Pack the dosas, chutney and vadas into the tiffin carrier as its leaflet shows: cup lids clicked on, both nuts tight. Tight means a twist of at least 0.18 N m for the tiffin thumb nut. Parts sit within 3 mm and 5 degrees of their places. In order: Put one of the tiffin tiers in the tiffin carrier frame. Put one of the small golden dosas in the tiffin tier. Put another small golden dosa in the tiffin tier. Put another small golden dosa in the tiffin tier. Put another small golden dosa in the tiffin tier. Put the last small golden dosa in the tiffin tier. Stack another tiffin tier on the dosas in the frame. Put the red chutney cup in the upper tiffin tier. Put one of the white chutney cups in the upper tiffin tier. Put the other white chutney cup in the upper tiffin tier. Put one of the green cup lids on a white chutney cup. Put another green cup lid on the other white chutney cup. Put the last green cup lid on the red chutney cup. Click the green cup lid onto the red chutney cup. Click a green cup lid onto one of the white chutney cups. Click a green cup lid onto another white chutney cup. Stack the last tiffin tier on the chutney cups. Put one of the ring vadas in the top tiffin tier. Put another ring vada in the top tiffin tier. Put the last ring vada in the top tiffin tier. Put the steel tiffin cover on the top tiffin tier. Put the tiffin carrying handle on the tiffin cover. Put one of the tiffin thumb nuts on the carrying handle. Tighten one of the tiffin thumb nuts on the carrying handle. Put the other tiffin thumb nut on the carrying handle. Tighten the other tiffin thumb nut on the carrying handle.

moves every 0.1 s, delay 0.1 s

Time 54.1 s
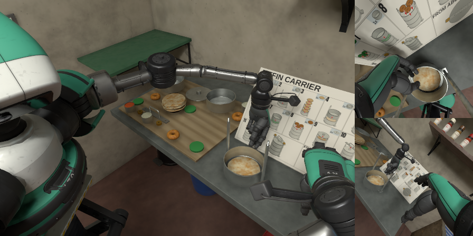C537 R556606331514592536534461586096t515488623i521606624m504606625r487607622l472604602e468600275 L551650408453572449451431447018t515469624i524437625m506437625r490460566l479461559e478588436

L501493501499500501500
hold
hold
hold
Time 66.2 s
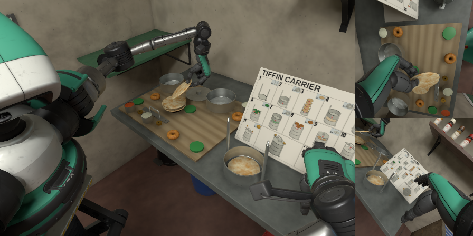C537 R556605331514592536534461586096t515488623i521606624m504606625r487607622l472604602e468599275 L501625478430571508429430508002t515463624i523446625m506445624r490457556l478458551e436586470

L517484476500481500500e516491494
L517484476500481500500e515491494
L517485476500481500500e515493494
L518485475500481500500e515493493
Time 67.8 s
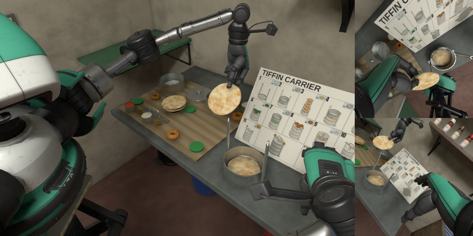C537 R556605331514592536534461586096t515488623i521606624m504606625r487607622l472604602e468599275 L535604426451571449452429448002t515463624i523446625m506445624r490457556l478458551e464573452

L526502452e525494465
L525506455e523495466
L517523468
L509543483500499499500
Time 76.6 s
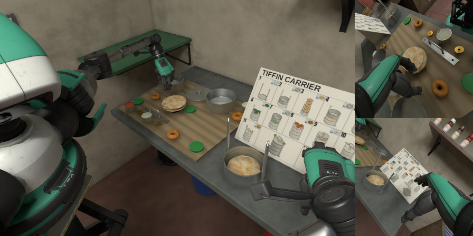C537 R556605331514592536534461586096t515488623i521606624m504606625r487607622l472604602e468600275 L466650522492599513448484584045t515483624i523424625m506423625r490460566l478461560e412594473

L501519502
L502516500
L504510494
L507504487
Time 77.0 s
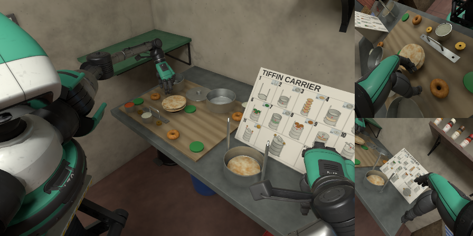C537 R556605331514592536534461586096t515488623i521606624m504606625r487607622l472604602e468600275 L467657523491599513448484584045t515483624i523424625m506423625r490460566l478461560e414595473

L509501484
L510499484
L509494486
L508490487501500500500t500496500i500503500m500502500
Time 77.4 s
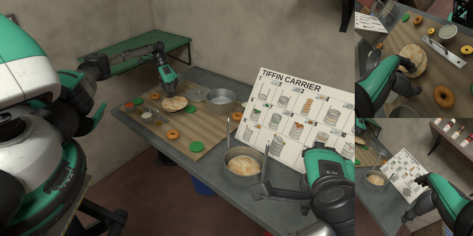C537 R556605331514592536534461586096t515488623i521606624m504606625r487607622l472604602e468600275 L470658517492599514448484584045t515483624i523424625m506424625r490460566l478461560e411596473

L510489482506500504500t500494500i500505500m500504500e488503498
L515490474512500507500m500504500
L519492469516500509500t500496500i500503500m500504500
L519496467517500510500t500497499m500501500
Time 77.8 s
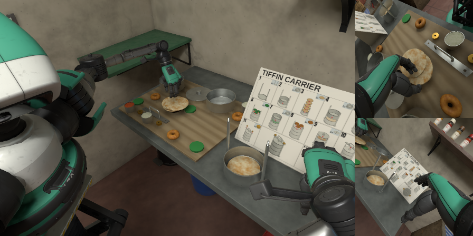C537 R556605331514592536533461586096t515488623i521606624m504606625r487607622l472604602e468599275 L475654510487597522449474582036t515478624i523429625m506427625r490460566l478461560e406596472

L521499466517500510500t501489498i500505499m500504499r500499498l501499498
L522500465516500510500t500499500i500501500m500501500r500499500l501500500
L522502464516500510500t500494499i500504499m500503499r500500499l500500499
L521503465516500510500t499505501i500498501m500500501r500500501l500500501
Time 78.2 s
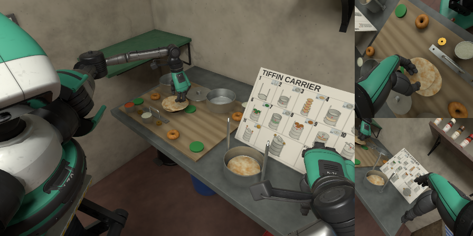C537 R556606331514592536534461586096t515488623i521606624m504606625r487607622l472604602e468599275 L483653498473586544455448572025t516471623i523432625m506430624r490459565l479461559e409593473

L517503471513500508500
L512502479509500506500t500505501r500500501
L506501489505500503500
L502501496
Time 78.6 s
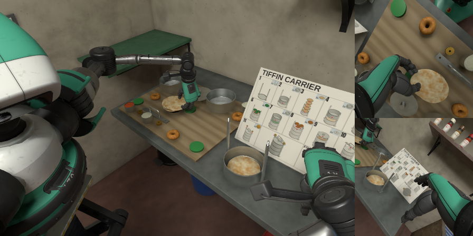C537 R556606331514592536534461586096t515488623i521606624m504606625r487607622l472604602e468599275 L490653486463572559462431561030t515475624i523431626m506430625r490459566l479461559e419590473

hold
hold
L499507502
L498515504
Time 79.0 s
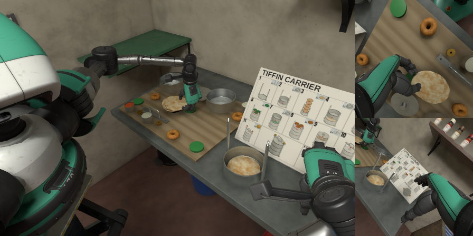C537 R556605331514592536534461586096t515488623i521606624m504606625r487607622l472604602e468599275 L490654485463571560463429560031t515476624i523431626m506430625r490460566l479461559e420590473

L497520504
L497518504
L496511506
L495503509
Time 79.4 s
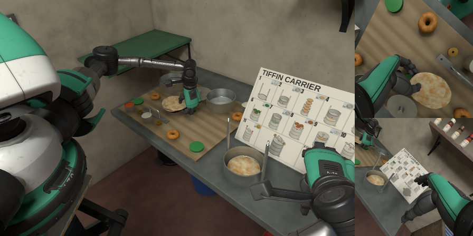C537 R556605331514592536534461586096t515488623i521606624m504606625r487607622l472604602e468599275 L489661487462570560463429560031t515476624i523431626m506430625r490460566l479461559e421590473

L494495509
L495490507
L497488505
L498489504
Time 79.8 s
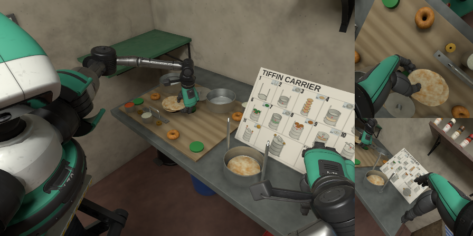C537 R556605331514592536534461586096t515488623i521606624m504606625r487607622l472604602e468599275 L487660490463571560462429560031t515476624i523430626m506430625r490460566l479461559e418590473

L498492503
hold
hold
Lt500496500i500505500m500503500
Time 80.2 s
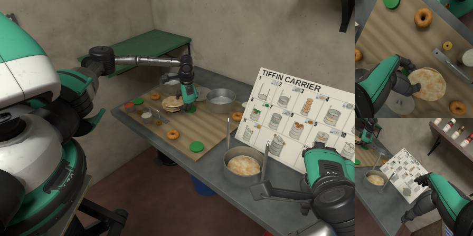C537 R556605331514592536534461586096t515488623i521606624m504606625r487607622l472604602e468599275 L486657491463571560462429560031t515476624i523430626m506430625r490460566l479461559e417590473

Lt500494500i500507500m500505500
Li500507500m500505500
Lt500495500i500507499m500505500
Lt500496500i500507499m500505500
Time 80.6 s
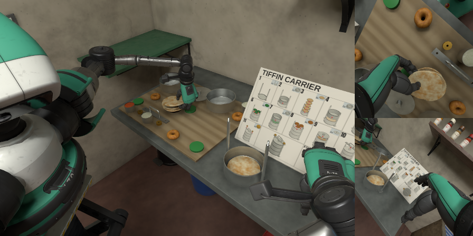C537 R556605331514592536534461586096t515488623i521606624m504606625r487607622l472604602e468599275 L486657491463571560463429560021t515471624i523436626m506435625r490460566l479461559e417590473

Lt500496500i500506500m500505500
Lt500496500i500505500m500505500
Lt500495500i500505500m500505500
Lt499500500i500501500m500505500
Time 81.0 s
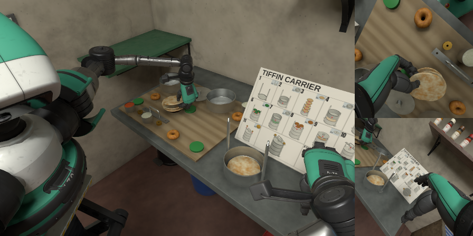C537 R556605331514592536534461586096t515488623i521606624m504606625r487607622l472604602e468599275 L486657491463571560463429560010t515467625i524443626m506441626r490460566l479461559e417590473

Lm500506499
Lt500494498i499504499m500501499
Lt501488497i499506498m500501498r500500498l500500498
Lt501484495i499508497m499503498r500500497
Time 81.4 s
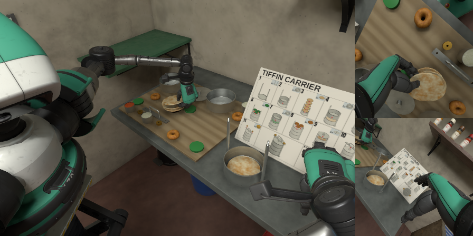C537 R556605331514592536534461586096t515488623i521606624m504606625r487607622l472604602e468599275 L486657491463571560463429560008t515467625i524444626m507445626r490460566l479461559e417590473

Lt501486496m499505498r500500497l501500497
L500499500t502488496r500500497
L499492502r500500497l501499498e497503501
L498484504r500500497l501500498e495503501
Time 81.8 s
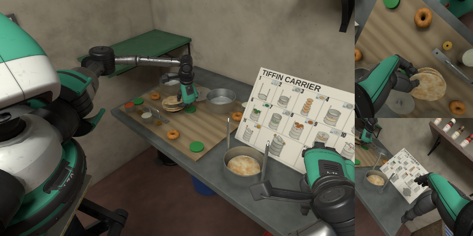C537 R556605331514592536534461586096t515488623i521606624m504606625r487607622l472604602e468599275 L486657491463570560463429560004t515464624i524446625m506444625r490460562l479461556e417590473

L495477508r500500497l500500498e493502501
L494474510e493500501
L492478511r500499497l500500498e494501500
L494483510
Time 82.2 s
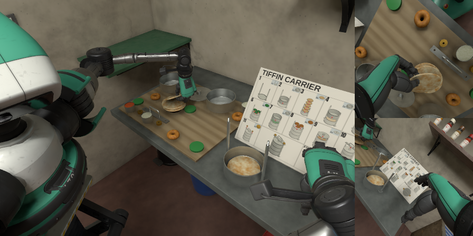C537 R556605331514592536534461586096t515488623i521606624m504606625r487607622l472604602e468599275 L485649494463571560462429560002t515463624i524447625m506445625r490460559l479460554e415591473

L496491506
L499496502r499499499l500499499
hold
hold
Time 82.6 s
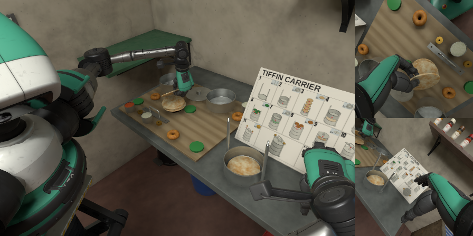C537 R556606331514592536534461586096t515488623i521606624m504606625r487607622l472604602e468599275 L483644497463571560462429560002t515463624i524447625m506445625r490459557l479460552e413591473

L500491500r500499499l500499499
L502482499500498500500
L508476493500493500500
L515476486500487500500
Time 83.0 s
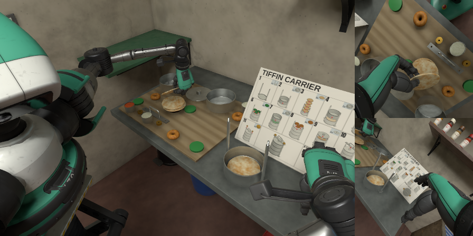C537 R556605331514592536534461586096t515488623i521606624m504606625r487607622l472604602e468599275 L483641497462571560462429560002t515463624i524447625m506445625r490458556l478459551e414591473

L520480482500482500500
L522485481500480500500
L522487481501480500500
L521487481501481501500
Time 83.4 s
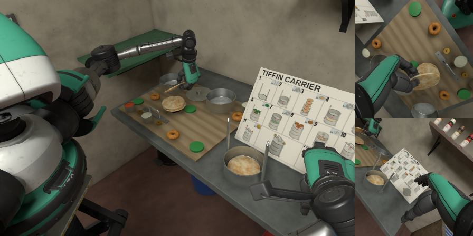C537 R556605331514592536534461586096t515488623i521606624m504606625r487607622l472604602e468599275 L490633490450571549449430550002t515463624i524447625m506445625r490458556l478458551e423589473

L521487481500481500500
L521488481500481500500
L522488481500481500500
L521487481500480500500
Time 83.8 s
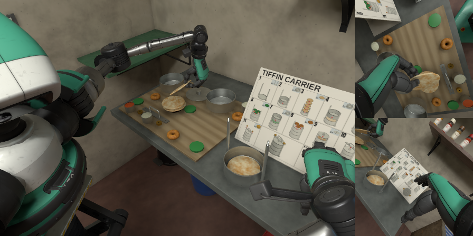C537 R556605331514592536534461586096t515488623i521606624m504606625r487607622l472604602e468599275 L499628482438571534438429534002t515463624i524447625m506445625r490458556l478458551e433587471

L520487481500480500500
L519487481501481500500
L519487481501481500500e519492492
L518487481500481499500e517491492
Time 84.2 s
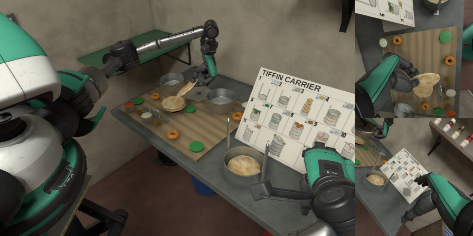C537 R556605331514592536534461586096t515488623i521606624m504606625r487607622l472604602e468599275 L507622473431570516431429516002t515463624i524447625m506445625r490458556l478458551e443584467

L516487482500481499500
L514488482500480500500
L513487481500480500500
L513487480500481500500
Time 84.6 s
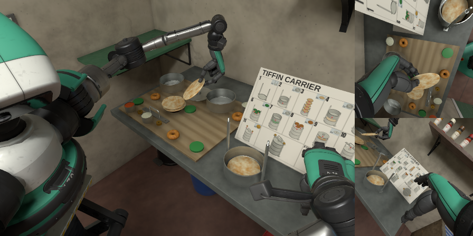C537 R556605331514592536534461586096t515488623i521606624m504606625r487607622l472604602e468599275 L514617465429571496429429496002t515463624i524447625m506445625r490458556l478458551e449581464

L512487480500481500500
L511487481500480500500
L511487481500480500500
L511487481500481500500
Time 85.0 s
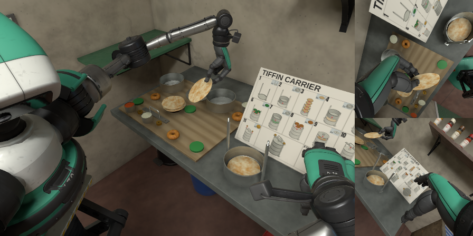C537 R556606331514592536534461586096t515488623i521606624m504606625r487607622l472604602e468599275 L519612456433571477433429477002t515463624i524447625m506445625r490458556l478458551e453580461

L511487479500481500500
L512487477500480500500
L515488472500481500500
L518489466500482500500e513492489
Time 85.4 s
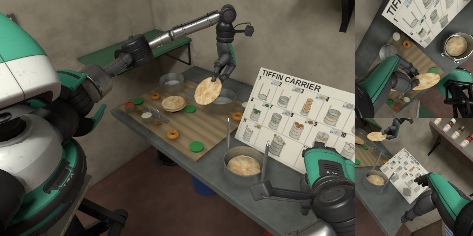C537 R556605331514592536534461586096t515488623i521606624m504606625r487607622l472604602e468599275 L524607447442571459442429459002t515463624i524447625m506445625r490458556l478458551e457578459

L521492458500487500500e517491485
L524494453500492500500e521492479
L526498450t500489496r500499500e526494473
L527499449e527494468
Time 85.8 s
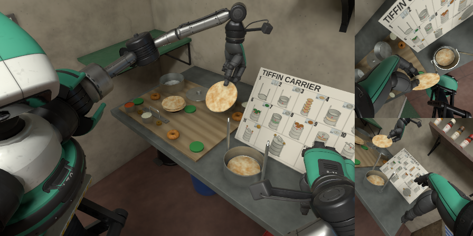C537 R556605331514592536534461586096t515488623i521606624m504606625r487607622l472604602e468599275 L533604431451571449451429449002t515463624i524447625m506445625r490458556l478458551e464575453

L526500449e525493466
L524504452e523497465
L518522464
L511540479
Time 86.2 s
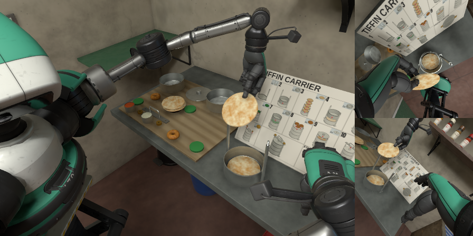C537 R556606331514592536534461586096t515488623i521606624m504606625r487607622l472604602e468600275 L544604410451570449452429449002t515463624i524447625m506445625r490457556l478458551e475573439

L504552493
L501555499
L499554501
L499549500e497516506
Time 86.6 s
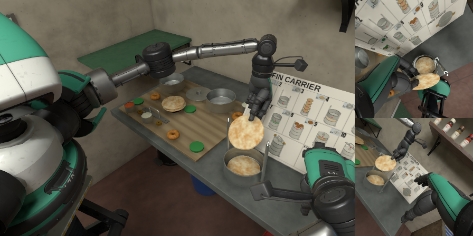C537 R556605331514592536534461586096t515488623i521606624m504606625r487607622l472604602e468600275 L547623405451570449452429448002t514463624i524447625m506445625r490457556l478458551e477581438

L499537500
L500523500
L500512500
hold
